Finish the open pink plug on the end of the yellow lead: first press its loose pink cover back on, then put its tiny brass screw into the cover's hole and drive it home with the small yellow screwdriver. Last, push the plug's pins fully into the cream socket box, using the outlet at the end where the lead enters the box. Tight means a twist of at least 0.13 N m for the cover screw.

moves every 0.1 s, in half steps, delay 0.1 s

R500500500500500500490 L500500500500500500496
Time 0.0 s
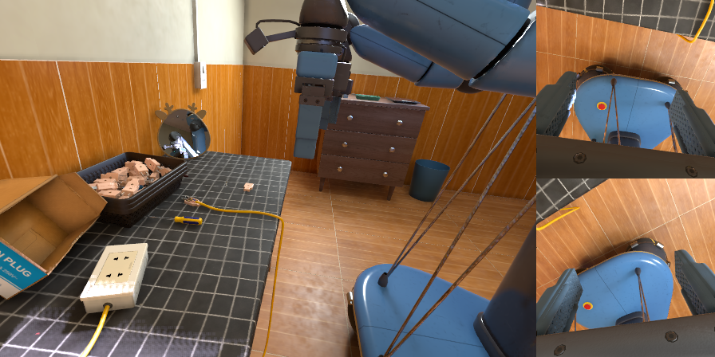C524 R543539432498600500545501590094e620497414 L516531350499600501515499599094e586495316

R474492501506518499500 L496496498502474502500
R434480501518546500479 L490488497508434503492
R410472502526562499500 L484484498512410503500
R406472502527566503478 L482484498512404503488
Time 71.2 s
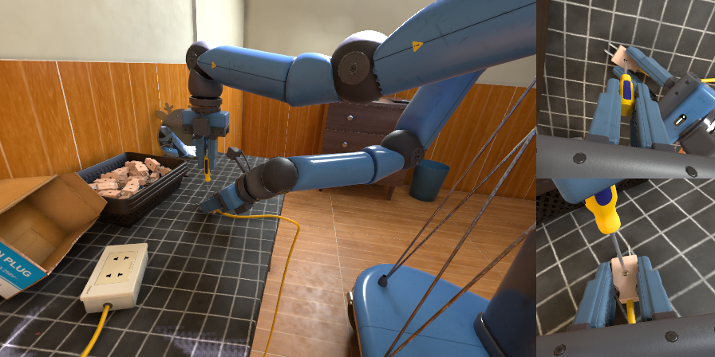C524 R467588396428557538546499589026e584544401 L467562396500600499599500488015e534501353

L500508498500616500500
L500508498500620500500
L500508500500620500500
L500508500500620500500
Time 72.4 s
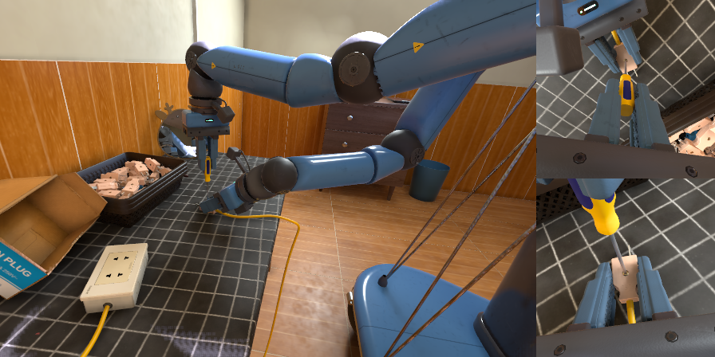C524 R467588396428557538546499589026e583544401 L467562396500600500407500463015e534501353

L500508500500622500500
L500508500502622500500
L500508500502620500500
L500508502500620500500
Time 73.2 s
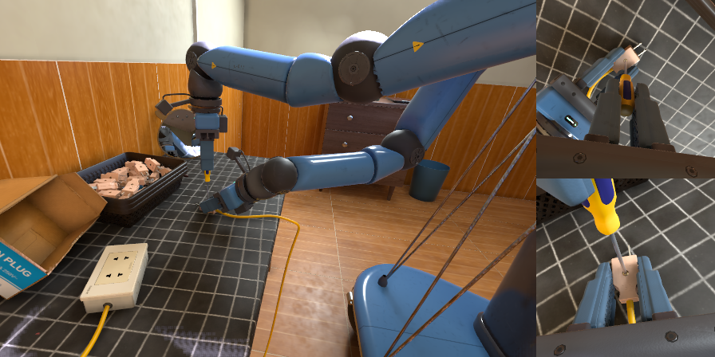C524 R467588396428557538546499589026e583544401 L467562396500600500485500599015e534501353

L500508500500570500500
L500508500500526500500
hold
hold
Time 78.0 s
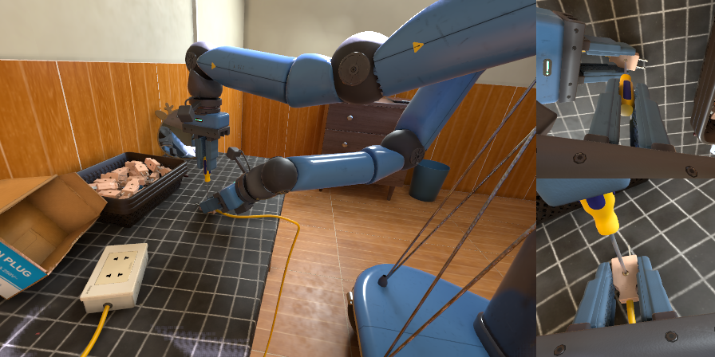C524 R467588396428557538546499589026e583544401 L467562396500600500413500549015e534501353

L500508500500622500500
L500508500502622500500
L500508500502620500500
L502508500500612500500
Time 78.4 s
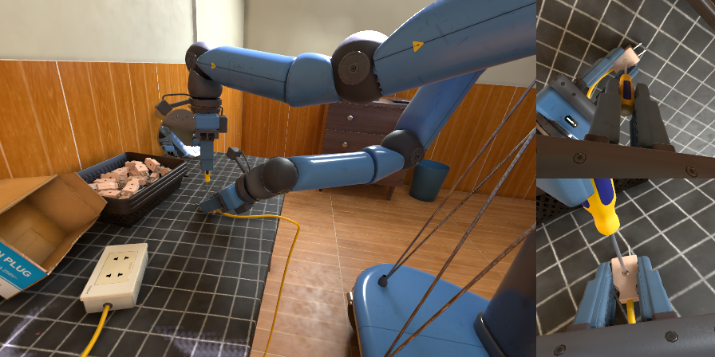C524 R467588396428557538546499589026e583544401 L467562396500600500485500599015e534501353

L502508500500572500500
hold
L500508500
hold
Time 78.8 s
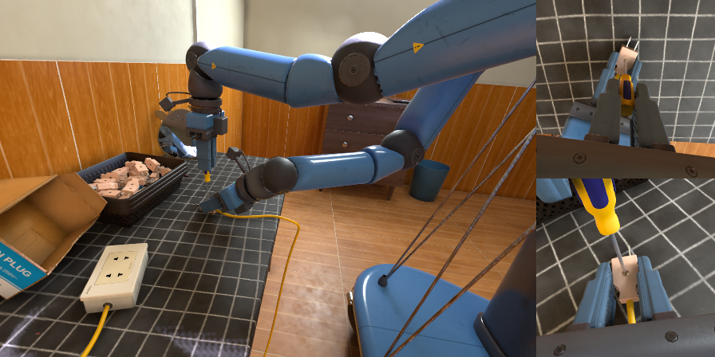C524 R467588396428557538546499589026e583544401 L467562396500600500526500596015e534501353

L502508500500502500500
hold
hold
L500498500
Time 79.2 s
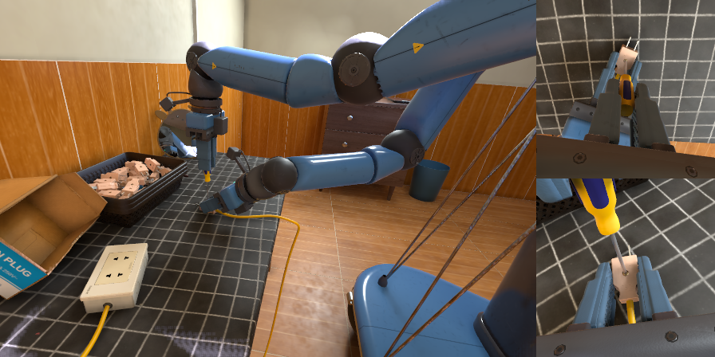C524 R467588396428557538546499589026e583544401 L467562396500600500527500596015e534502353

L500490500500494500500
L500488500500452500500
L500494500500406500500
L500498500502386500500
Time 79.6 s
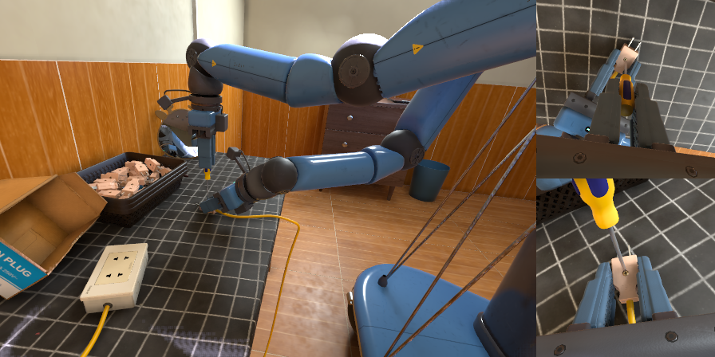C524 R467588396428557538546499589026e584544401 L467560396500600500502500600015e535502353

L500500500502382500500
L502500498500382498500
L500500500500382498500
L500500500500382500500
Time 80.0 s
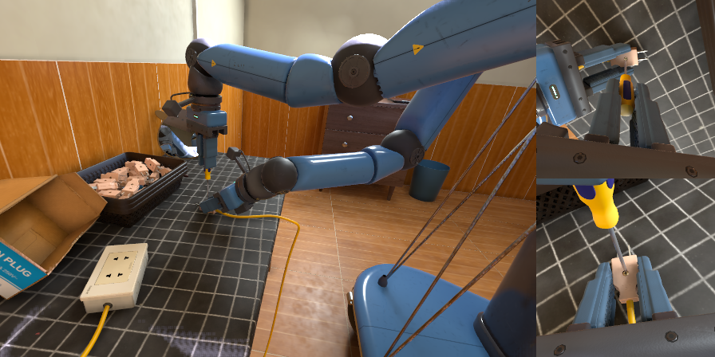C524 R467588396428557538546499589026e584544401 L467560396500600500423500564015e534502352

L500500500500382500500
L500500500500380500500
L500498500500382500500
L502500500500382500500
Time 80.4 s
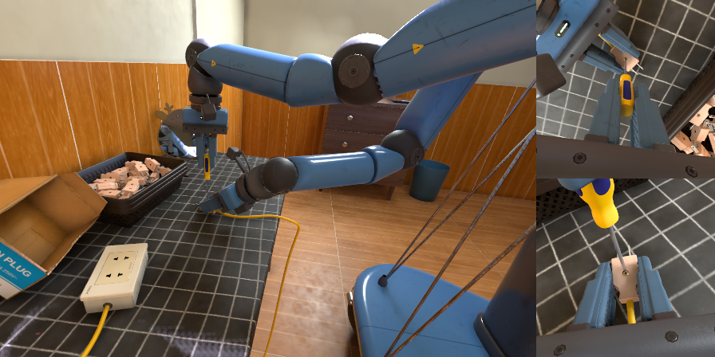C524 R467588396428557538546499589026e584544401 L467560396500600500402500479015e534502353

L502500500500382500500
L500500500502382500500
L500500500502382500500
L500500500500382500500
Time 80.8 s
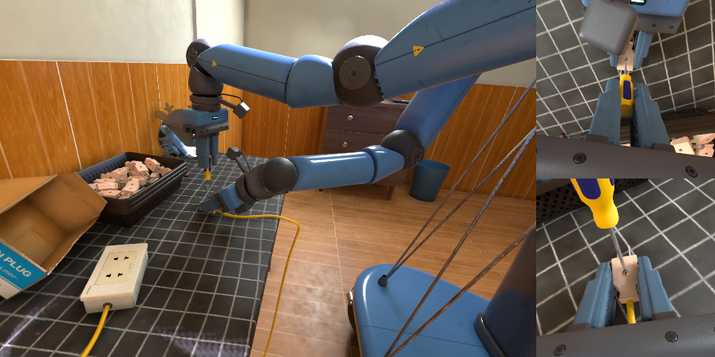C524 R467588396428557538546499589026e584544401 L468560396500600500455500411015e535502352

L498498500500382500500
L498498500500382500500
L500500500500382500500
L500500500500382500500
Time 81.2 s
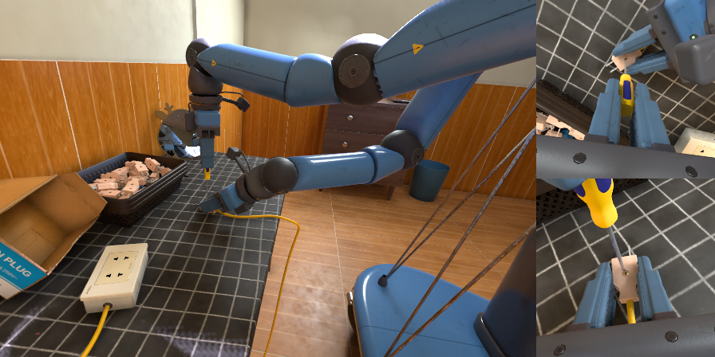C524 R467588396428557538546499589026e584544401 L467560396500600500542500409015e534502353

L500500500502382500500
L500500500502380500500
L500502500500390500500
L500510500500432500500
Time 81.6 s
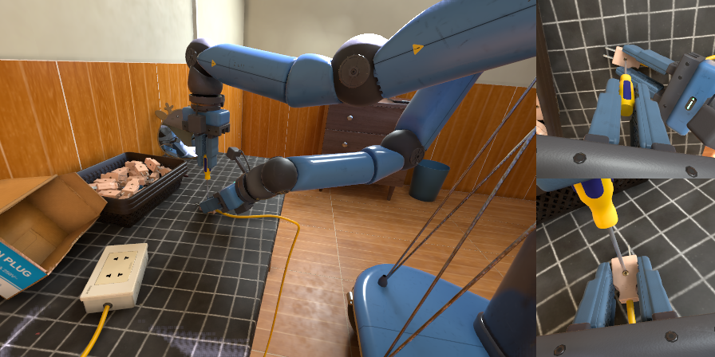C524 R467588396428557538546499589026e584544401 L467560396500600500597500475015e534502352

L500516500500484500500
L500514500500546500500
L500512500500594500500
L500514500500616500500
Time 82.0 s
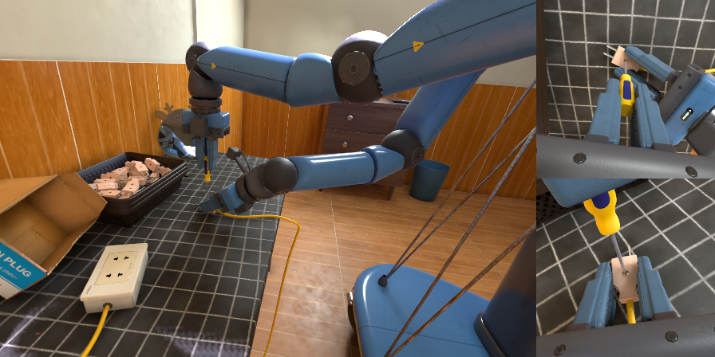C524 R467588396428557538546499589026e583544401 L467562396500600500596500470015e534501353

L502516500500620500500
L502518500500620500500
L502520500500620500500
L500520498500622500500
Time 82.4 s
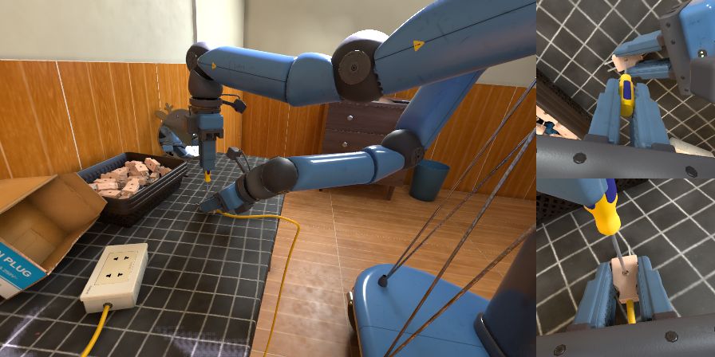C524 R467588396428557538546499589026e583544401 L467562396500600500537500407015e534501353

L500522498500622500500
L500522498500620500500
L502522498500620500500
L502522498500620500500
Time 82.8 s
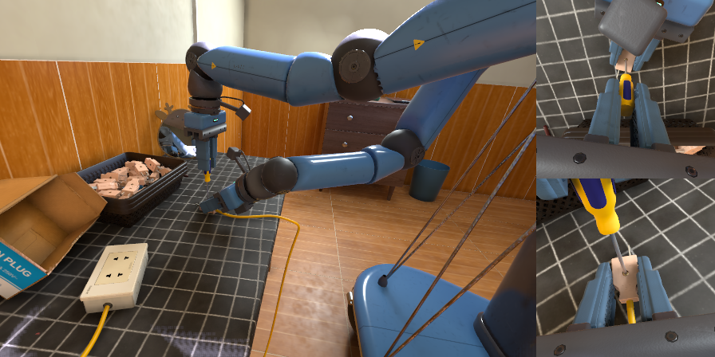C524 R467588396428557538546499589026e583544401 L467562396500600500451500413016e534501353

L502522498500620500500
L502522498500622500500
L502522498500622500500
L502522498498620500500
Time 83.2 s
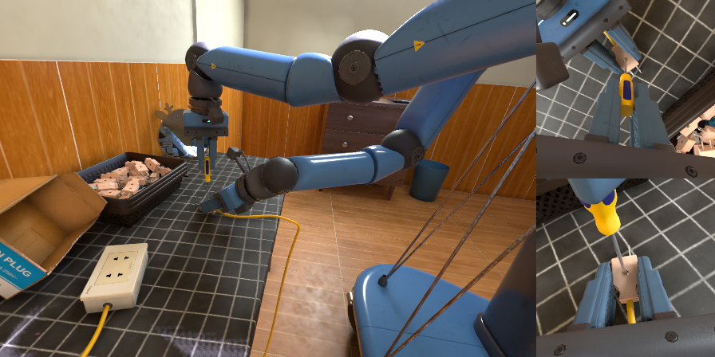C524 R467588396428557538546499589026e583544401 L467562396500600501401500485016e534501353

L502522498498620500500
L500522498500620500500
L500522498500620500500
L500522498500620502500
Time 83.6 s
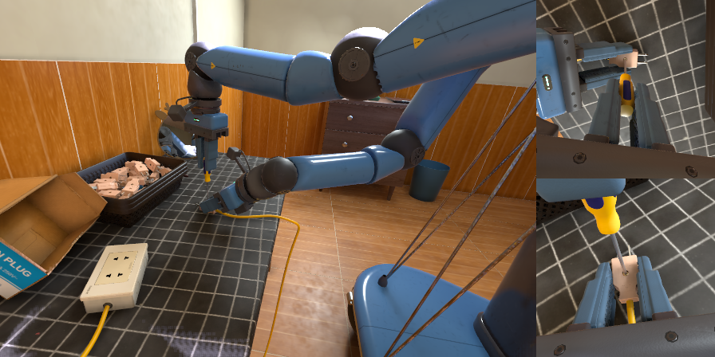C524 R467588396428557538546499589026e583544401 L467562396501600500434500575016e533500353

L500522498500622502500
L500522498500622502500
L500522498500612502500
L502520500500572502500
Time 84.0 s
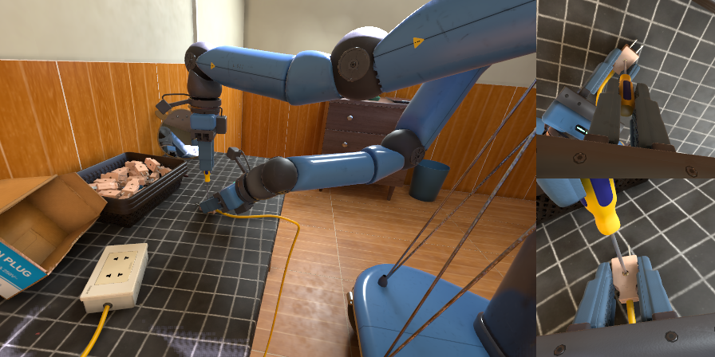C524 R467588396428557538546499589026e583544401 L467562396500600500506500600016e534500353

L502520500500528500500
hold
hold
L504504498
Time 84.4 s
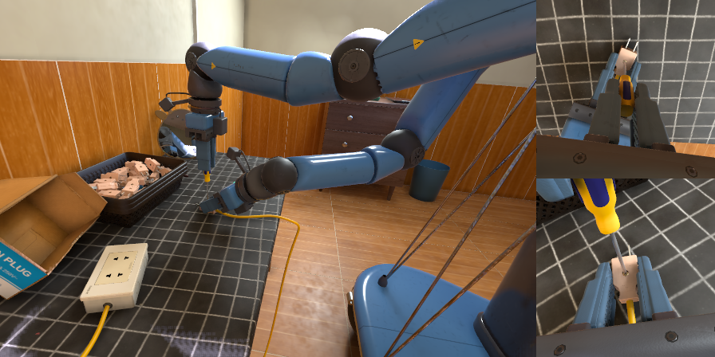C524 R467588396428557539547499588026e583544401 L467562396500600500526500597016e534500353

L504490498500494500500
L502488500500456498500
L500492500500414498500
L500498500500394500500
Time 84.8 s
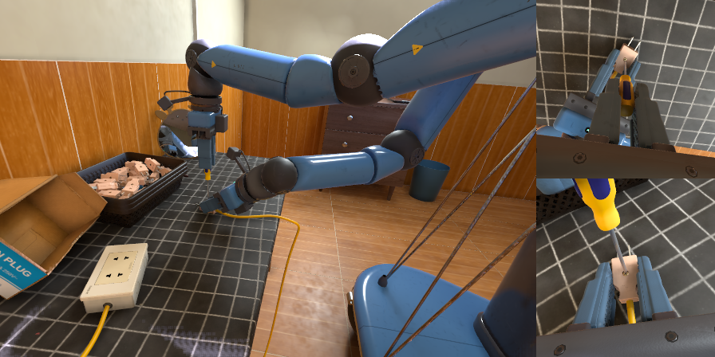C524 R467588396428557538546499589026e584544401 L467561396500600500503500600016e534502353

L500500500500388500500
L500500500500388500500
L500500500500390500500
L502500500500390500500
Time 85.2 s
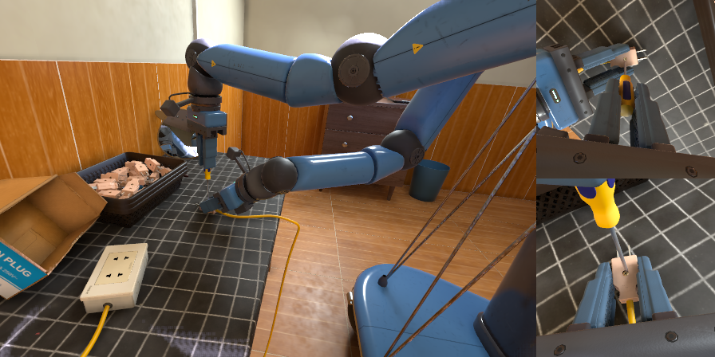C524 R467588396428557538546499589026e584544401 L467561396500600500428500569016e534502353

L502500500500390500500
L500500500500390500500
L500500500500390500500
L500498500500388500500
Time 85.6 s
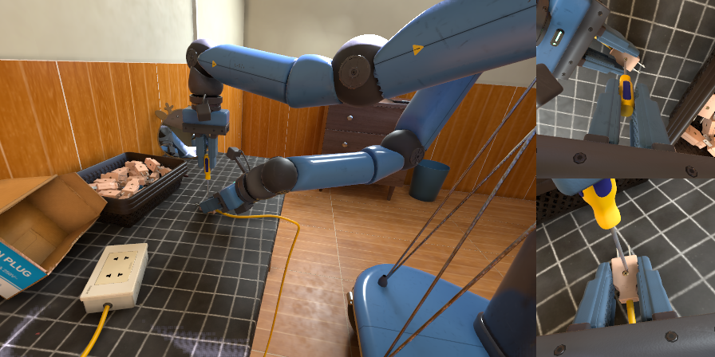C524 R467588396428557538546499589026e584544401 L467561396500600500400500492016e535502353

L500500500502388500500
L500500500502390500500
L500500498500390500500
L500498500500390500500
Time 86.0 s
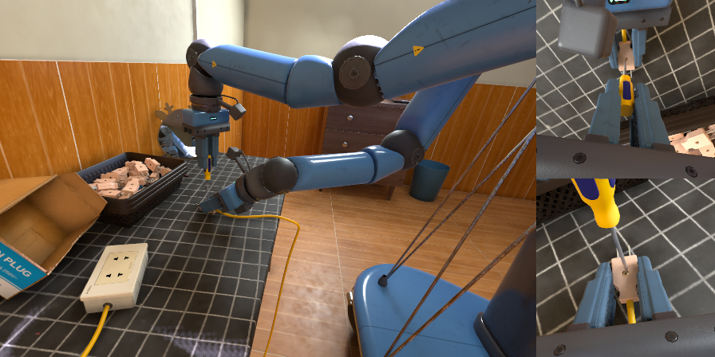C524 R467588396428557538546499589026e584544401 L467561396500600500448500415016e535502352

L500500500500396500500
L500502500502436500500
L500502500502478500500
hold
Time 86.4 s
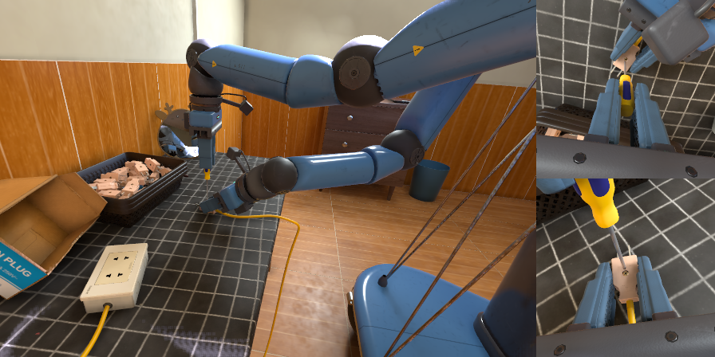C524 R467588396428557538546499589026e584544401 L467561396500600500495500400016e535502352

L500500500
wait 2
L500502500
L500506498
L500508498
L500512500500506500500
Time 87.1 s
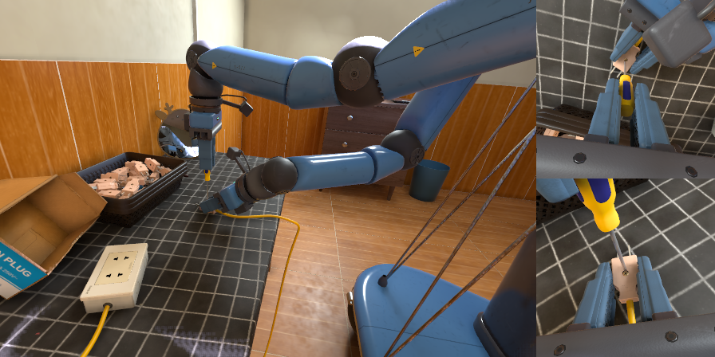C524 R467588396428557538546499589026e584544401 L467561396500600500495500400016e535503352

L500514500498546500500
L500518500498588500500
L500522500500608500500
L500524498500612500500
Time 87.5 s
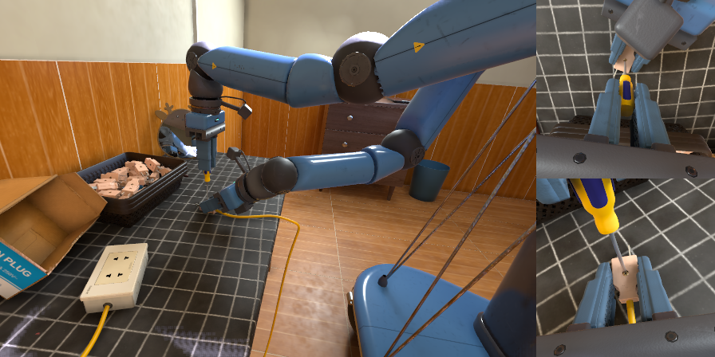C524 R467588396428557538546499589026e583544401 L467562396500600500462500407016e534501353

L502524498500612500500
L502524498500612500500
L500524500500614500500
L500524500500614500500
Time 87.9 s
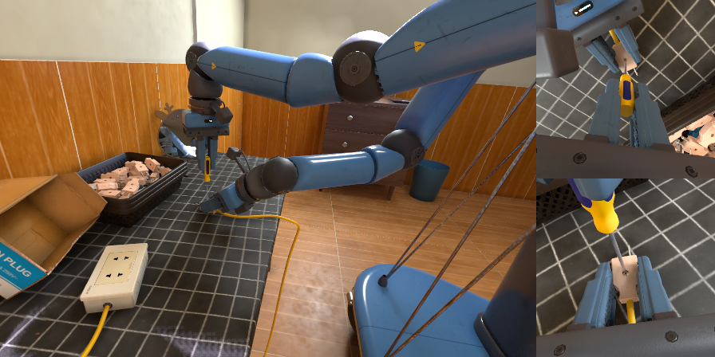C524 R467588396428557538546499589026e583544401 L467562396499600500406500466016e534501353

L502524500500612500500
L502524500500612500500
L502524500500612500500
L502524500500604500500
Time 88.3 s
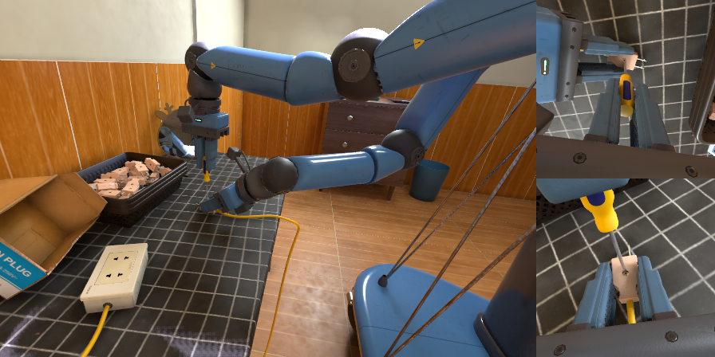C524 R467588396428557538546499589026e583544401 L467562396500600500412500548016e534500353

L502524500500566500500
L502524500500524500500
hold
hold
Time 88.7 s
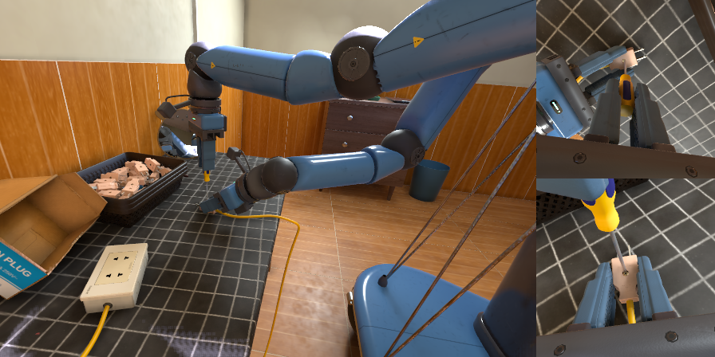C524 R467588396428557538546499589026e583544401 L467562396500600500446500584016e534500353

L504508498
L504496498500494500500
L502492498500456498500
L500494500500414498500
